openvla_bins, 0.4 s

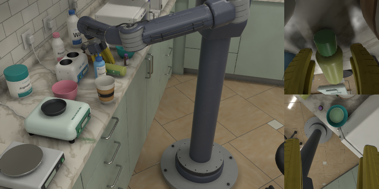R -58 -494 1565, 1 81 58, -37 -54 76, 110. L -182 -137 1626, 34 83 43, 39 -55 74, 73. Camera 852, -1 -81 -58

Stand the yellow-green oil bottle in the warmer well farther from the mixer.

128 128 128 128 128 128 255 123 127 129 125 130 124 166
